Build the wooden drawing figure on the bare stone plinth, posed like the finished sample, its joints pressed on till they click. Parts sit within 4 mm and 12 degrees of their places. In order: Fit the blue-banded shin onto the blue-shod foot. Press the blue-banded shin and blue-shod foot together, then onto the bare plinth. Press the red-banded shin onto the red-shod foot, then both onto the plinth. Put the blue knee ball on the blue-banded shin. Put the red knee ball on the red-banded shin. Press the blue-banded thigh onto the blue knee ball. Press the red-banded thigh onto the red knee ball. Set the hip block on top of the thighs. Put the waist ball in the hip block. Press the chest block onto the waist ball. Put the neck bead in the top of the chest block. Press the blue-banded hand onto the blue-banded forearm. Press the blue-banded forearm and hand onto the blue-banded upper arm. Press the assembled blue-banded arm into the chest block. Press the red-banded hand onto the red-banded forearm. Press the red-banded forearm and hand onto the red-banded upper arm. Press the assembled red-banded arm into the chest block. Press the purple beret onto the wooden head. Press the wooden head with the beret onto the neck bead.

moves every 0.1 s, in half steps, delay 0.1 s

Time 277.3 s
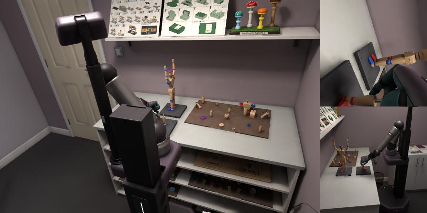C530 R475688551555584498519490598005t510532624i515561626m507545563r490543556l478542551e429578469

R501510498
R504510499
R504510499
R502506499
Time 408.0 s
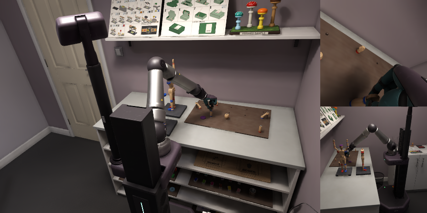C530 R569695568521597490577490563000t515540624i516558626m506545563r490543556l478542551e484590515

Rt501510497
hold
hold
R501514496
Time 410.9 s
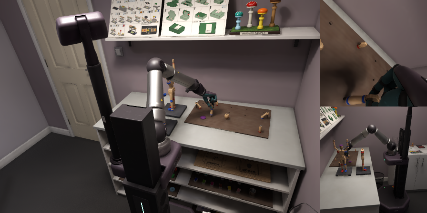C530 R573688568527591470574500567000t515539624i516558625m507544567r490540560l479539554e486589514

R624444462499490502500
R638450458501488502500m500500497
R643458456501486502500
R647464453500484500500r499501499l500501499
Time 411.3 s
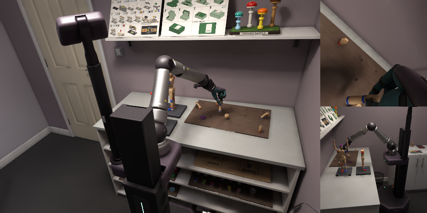C530 R590681563527591470571502571000t515539624i516558625m507544564r490541558l479540553e502587507

R649468452500482500500
R648472450500482500500
R649476452502480499500
R649480452502480499500
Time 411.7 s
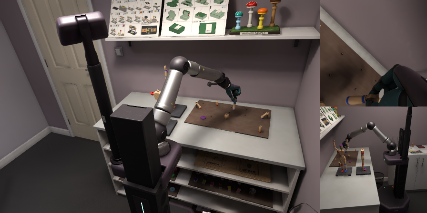C530 R612677557529591472564503577000t515539624i516558625m507544564r490542557l478541552e521590498

R649484454502478499500
R649488454502478499500
R647492455503478497500
R641498456503478497500
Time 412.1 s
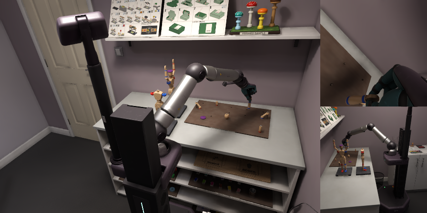C530 R635674552532592476555503583000t515539624i516558625m507544564r490542557l478541552e539601489

R624504462503480497500
R599510469503482497500
R570516475
R543516483501492498500
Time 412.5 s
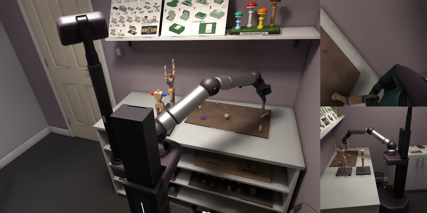C530 R654676547535592480546501589000t515539624i516558625m507544564r490542557l478541552e551618485

R522512489502496499500
hold
hold
hold
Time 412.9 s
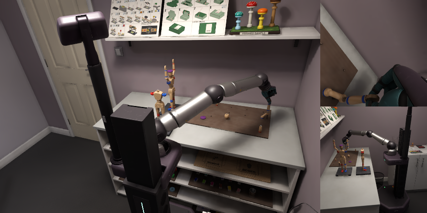C530 R658678546536592482544500590000t515539624i516558625m507544564r490542557l478541552e553624485

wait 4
R494496502
hold
hold
hold
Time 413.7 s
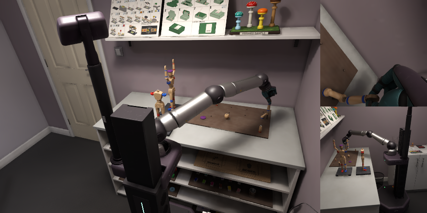C530 R658678546536592482544500590000t515539624i516558625m507544564r490542557l478541552e553624485

hold
R495502497505504496500
R494508495508508493500
R493510496512510490500
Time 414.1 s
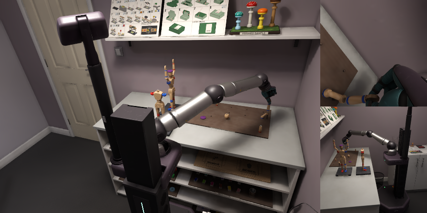C530 R658678546536592483545498589000t515539624i516558625m507544564r490542557l478541552e553621484

R493510496512510490500
R495510497508508493500
R498510499
R499510498t500507498i501492497r500501499
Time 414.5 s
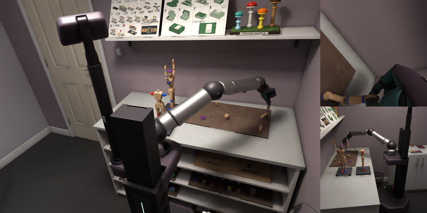C530 R658680546539591486549492587000t515539624i516558625m507544564r490542557l478541552e552617483

R498508499
hold
hold
hold
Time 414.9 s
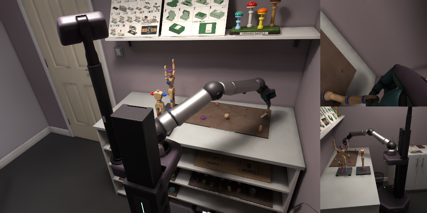C530 R658681546539591486550492586000t514538624i516557625m507544564r490543556l478541552e552617483

R498500501500502500500t502509497i502491497
R500502500499502502500t502511497i502490497m500501499
R500506500
R500508500l500500499
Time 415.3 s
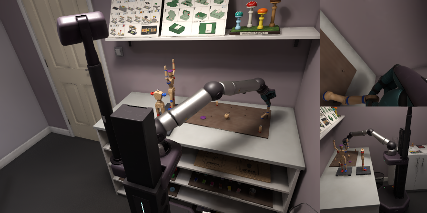C530 R658682546538591485550493586000t515539624i517557625m507545563r490543556l478541551e552618483

R498514499
R495520497
R495526497
R497532497
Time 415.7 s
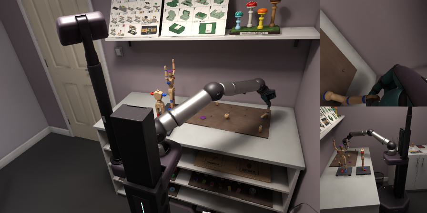C530 R658683546539591486550492586000t513540624i516557625m507545563r490543556l478541551e552618484

R497534497
R496536495
R494536495
hold
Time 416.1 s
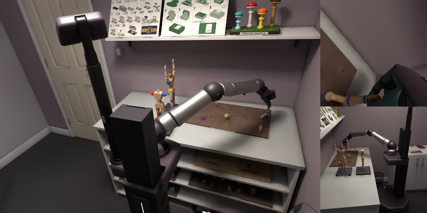C530 R658683546540591486550491586000t512540624i516558625m507545563r490543556l478541551e552619484

hold
hold
R497522497497500505500
R497512497t503508497i501492497
R498502499t501503499i500497499
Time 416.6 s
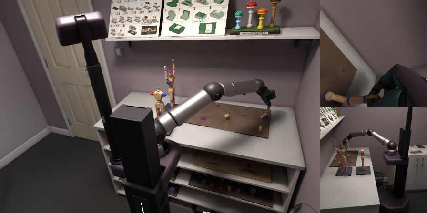C530 R658683546539591486551491586000t512540624i516558625m507545563r490543556l478541551e552619484

R498494499t500499500i500501500
R498492499t500497500i500503500
Rt500495500i500505500
Rt502492500i500506500m500498503r500499502l501499504
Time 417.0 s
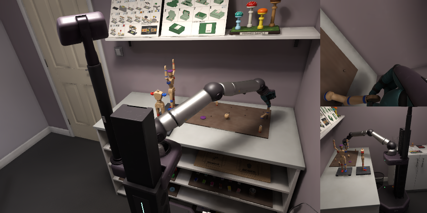C530 R658683546538591485551493586001t512537624i516561625m507545563r490543556l478541551e552619484

Ri499505500m500499504r500498506l500499503
Rt502496500i499500500m500499507r500499504l501498506
Rm500500504l500499503
R492492502499500498500t501500500i500498500m500498504r500500502
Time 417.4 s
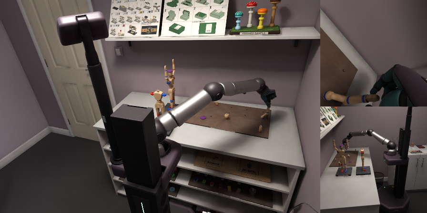C530 R658682546538591485551493586008t514531624i515564625m507544569r490541561l478539556e552619484

R486488508497500497500m499499504l500500502
R472494519491500490500r500500502
R460510526485498484500r500500502
R452536529478496475500m500501502r500500502l501500502
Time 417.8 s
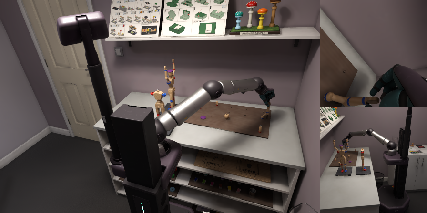C530 R654682548543589481550494586007t515531624i515563625m506542573r490541564l478539558e549615486

R451560525475496470500t501496500i500504500r500500502
R463580515473494466500
R476590505473494466500t500496500r500499501
R493582498478494473500r500499501
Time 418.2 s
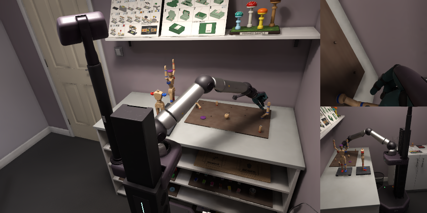C530 R650692550555579472547498588013t515527624i515567625m506543574r490541565l479539559e541613498

R504570493484496480500
R508550493490498486500
R508538493
R505522496
